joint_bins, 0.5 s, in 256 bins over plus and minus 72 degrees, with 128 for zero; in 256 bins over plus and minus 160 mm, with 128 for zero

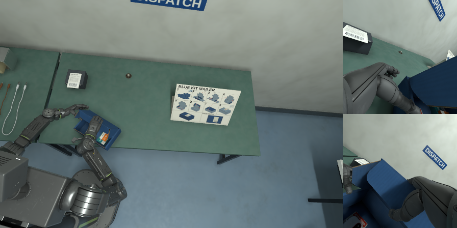R joints 4 15 -48 115 -33 -61 58, 452 -8 964, 44 12 -89, 90 3 44, 49, tips 14 14 104, 17 78 104, 3 72 105, -11 68 102, -23 68 91. L joints 12 19 -17 64 102 -43 -11, 520 118 869, -2 -94 -34, -99 -2 13, 81, tips 20 10 104, 18 -89 104, 3 -90 106, -10 -90 102, -24 -88 86. Torso joints 864. Base. Camera 139 -413 2227, 38 -1 -93, 26 -96 12

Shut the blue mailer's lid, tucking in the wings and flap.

132 128 130 134 139 123 120 65 128 131 127 128 127 128 128 127 128 128 127 128 128 127 128 128 130 126 131 127 128 134 227 129 129 128 128 128 128 128 128 128 128 128 128 128 128 128 128 128 128 128
